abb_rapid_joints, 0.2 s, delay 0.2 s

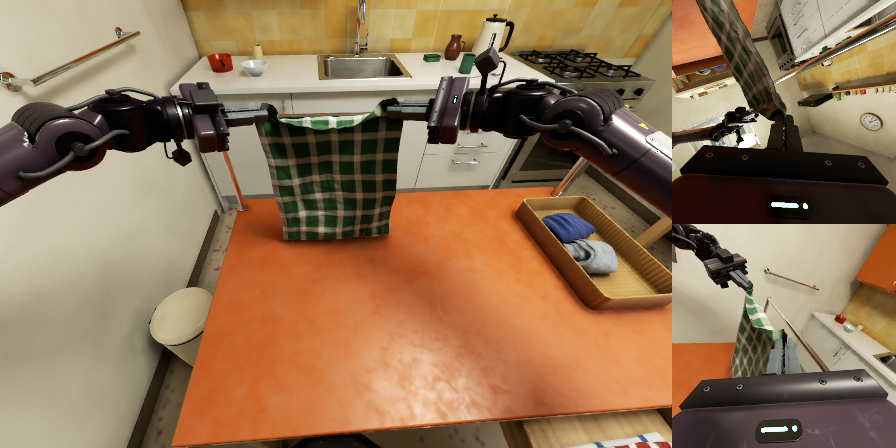R joints 85 59 -73 92 -25 30 56, 644 -112 1200, 43 89 -16, 84 -33 43, 2. L joints 95 68 -87 101 -15 24 63, 628 143 1199, 53 -83 -16, 80 43 43, 2. Torso joints 699. Base. Head 0 46. Camera 137 0 1411, 69 0 -72, 0 -100 0
T_ROB_R: MoveAbsJ [85.4,58.6,-73.4,91.8,-24.6,30.2,56.3], vmax, fine, tool0;
T_ROB_R: g_MoveTo 1.9;
T_ROB_L: MoveAbsJ [95.0,67.8,-87.5,100.9,-15.2,24.4,63.5], vmax, fine, tool0;
T_ROB_L: g_MoveTo 1.9;
Set_torso [699.4];
Set_base [0.0,0.0,0.0];
Set_head [0.0,45.9];

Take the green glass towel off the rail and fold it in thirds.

T_ROB_R: MoveAbsJ [82.4,65.2,-74.7,100.8,-24.3,30.0,50.7], vmax, fine, tool0;
T_ROB_R: g_MoveTo 0.0;
T_ROB_L: MoveAbsJ [93.1,73.7,-88.9,109.3,-16.4,24.1,56.9], vmax, fine, tool0;
T_ROB_L: g_MoveTo 0.3;
Set_base [-0.1,-0.2,0.0];
